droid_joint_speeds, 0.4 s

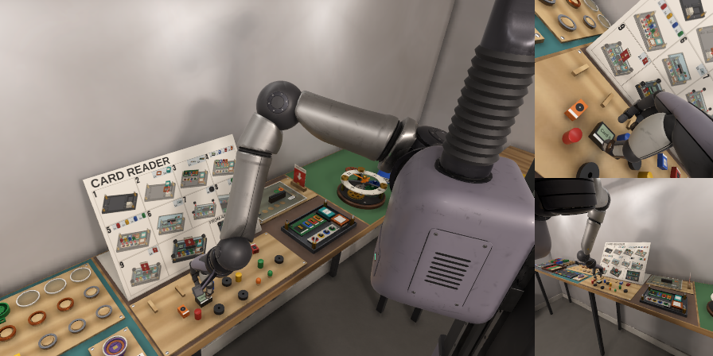R joints 106 2 28 105 56 55 -30, 469 -51 43, 0 0 -100, 87 -49 0, 18, tips 12 18 105, 13 60 105, 5 36 63, -8 34 56. Torso joints 836. Base. Camera 170 487 724, 25 -82 -52, -94 -32 6

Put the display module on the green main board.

[0.01, 0.01, -0.01, 0.01, -0.01, 0.00, 0.01, 0.78, 0.000, 0.000, 0.000, 0.000, 0.000, 0.000, 0.000, 0.000, 0.000, 0.000, 0.000, 0.000, 0.000, 0.000, 0.000, 0.000]
